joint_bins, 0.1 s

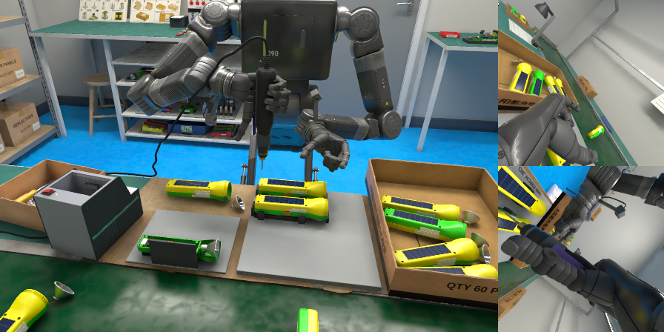R joints 48 36 -43 111 -88 36 58, 515 -1 1038, 83 56 -6, -56 82 -11, 16, tips 121 3 22, 20 36 83, 5 31 82, -14 35 81, -26 34 82. L joints 15 22 -52 117 120 75 -18, 483 103 908, 93 -37 -5, -37 -93 1, 55, tips 15 1 124, 14 -94 126, 6 -44 73, -10 -40 64, -21 -39 57. Torso joints 267. Camera 1252 3 1322, -86 -9 -50, -10 99 1

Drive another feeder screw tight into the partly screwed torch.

119 144 139 134 138 126 123 24 130 128 132 128 128 128 128 128 128 128 129 128 128 128 128 128 126 125 129 127 127 126 148 128 128 128 129 128 128 128 128 128 128 128 128 128 128 128 128
